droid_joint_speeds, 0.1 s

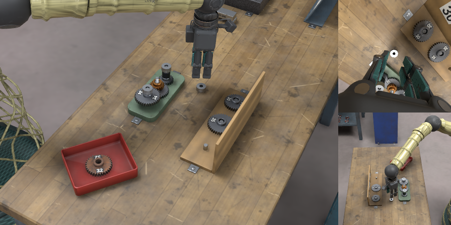R joints 119 -5 58 63 -48 -77 25, 832 214 94, 0 -1 -100, 48 -87 1, 38. Torso joints 517. Base. Camera 1271 -795 1042, -33 61 -72, 87 49 2

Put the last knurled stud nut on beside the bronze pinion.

[-0.22, 0.03, 0.10, -0.01, -0.17, 0.05, -1.33, 0.66, 0.000, 0.000, 0.000, 0.00]
